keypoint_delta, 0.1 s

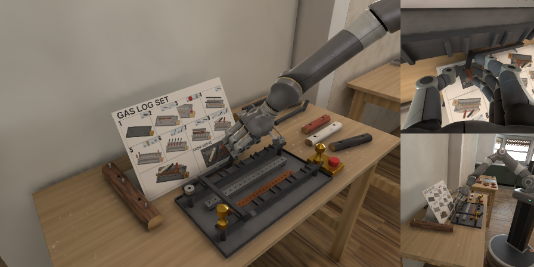R 100 576 796, -52 85 11, -74 -38 -55, 26, tips 0 -25 175, 30 23 178, 0 24 178, -30 23 178. Base. Camera 644, -3 54 84, 100 6 0

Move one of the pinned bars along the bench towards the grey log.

R495513496496497497503501502t500500500i500500500m500500500r500500500 B500500500
